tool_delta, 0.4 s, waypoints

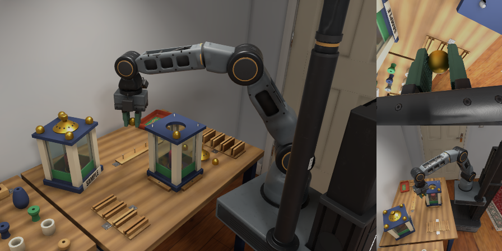R -169 492 926, -1 100 -1, 100 1 -10, 24. Base. Camera 1516, 1 48 88, 100 -2 0

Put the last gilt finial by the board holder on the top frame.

R541549476500500399476 B500500500
